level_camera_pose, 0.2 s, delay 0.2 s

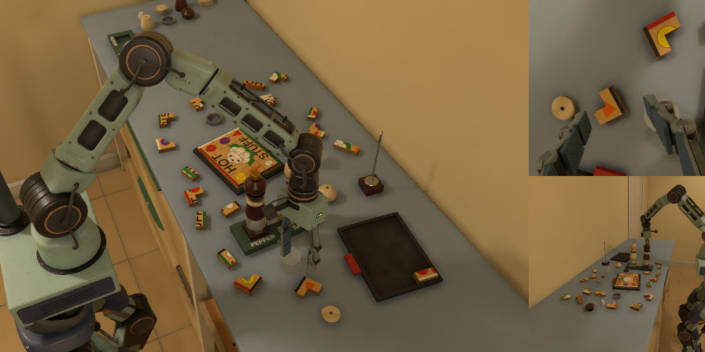R 79 1020 739, -1 99 -16, -71 11 69, 67. Base. Camera 1135, 0 72 70, 100 0 0
R520755435499599484429511569067 B500500500

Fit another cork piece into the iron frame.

R496759434485595474419503559067
